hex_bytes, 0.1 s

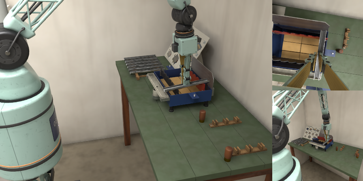R 234 638 1233, 8 100 1, 23 -1 -97, 11. Base. Camera 795, -1 49 87, 100 3 0

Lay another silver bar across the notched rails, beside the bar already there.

7FE7E27A580D7CF801E4C800800800
